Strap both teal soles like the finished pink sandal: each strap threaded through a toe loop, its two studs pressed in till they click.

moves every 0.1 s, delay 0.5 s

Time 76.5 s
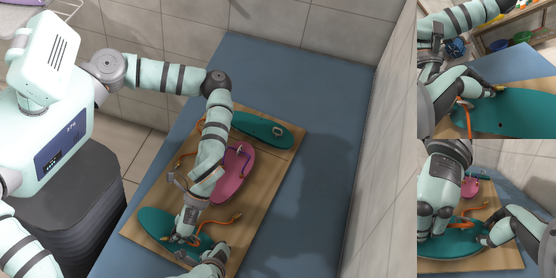C551 R505762372466584543579500562010t513523604i513555605m505537562e430728329 L483759380462593501503500600000t515467606i517453607m505463554e509714475

L495495501499500486500
L496495501499500485500
L496495501498500485500
L496496501498499485500
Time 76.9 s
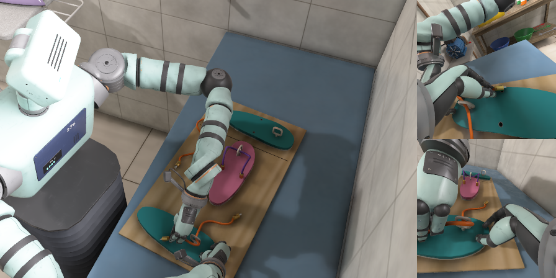C551 R505762372466584543579500562010t513523604i513555605m505537562e430728329 L483759380468595500502501600000t515467606i517453607m505462553e509713475

L496496501498499485500t499484495i500518493
L495495501498500485500t499482494i500520492
L495496501499500484500t500480493i502521491
L496496501499500485500i504523491
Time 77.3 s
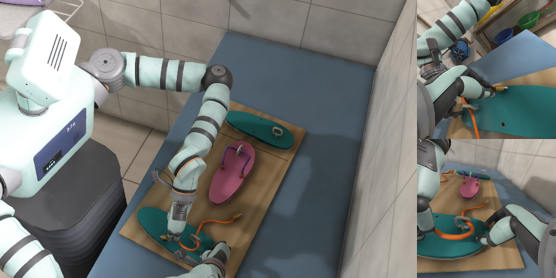C551 R505762372466584543579500562010t513523604i513556605m505537562e430728329 L482757380490599498502502600000t515467606i517453607m506462552e509708474

L496496500498500486500t502479492
L497497501498500487500i504524490
L498497501499499490500
L498497500500500494500t502478492i504524490
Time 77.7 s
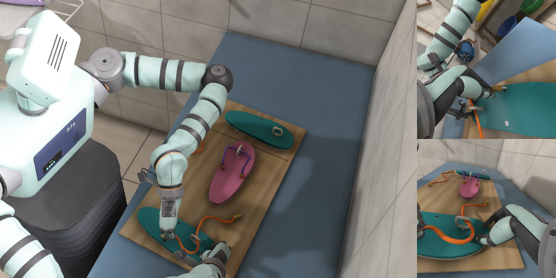C551 R505762372466584543579500562010t513523604i513556605m505537562e430728329 L481756380513599495502505600000t512466606i513453607m506462552e509706472

Rt496498500 L499498500500500497500t502477491
hold
Li505525489
Lt503476491
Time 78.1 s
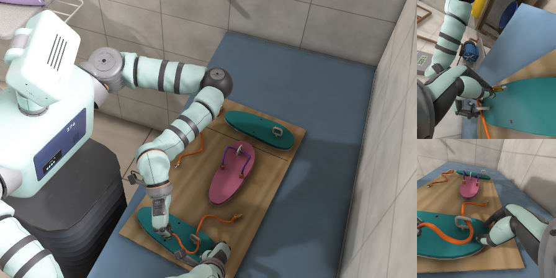C551 R505762372466584543579500562010t513524604i513556605m505537562e430728329 L480754380533594492503507600000t513467606i514453606m506462552e509705468

Lt503476490i505526488
Lt502475490
Lt503471487i506530485
Lt504468485i507533482
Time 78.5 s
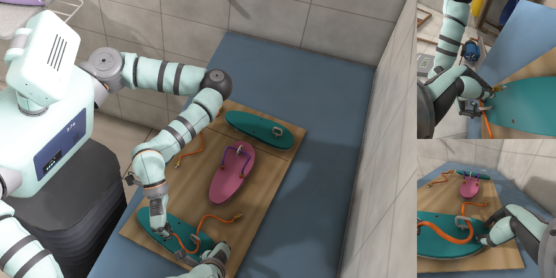C551 R505762372466584543579500562010t513523604i513556605m505537562e430728329 L480754380537592492503507600000t512467606i513453606m506462552e508705466

L499499500500500499500t504467484i507534481
Rt496497501 L499500500500500497500
L499500499500500495500
L499500498500500493500
L499501498499499491500
L500501498499499490500
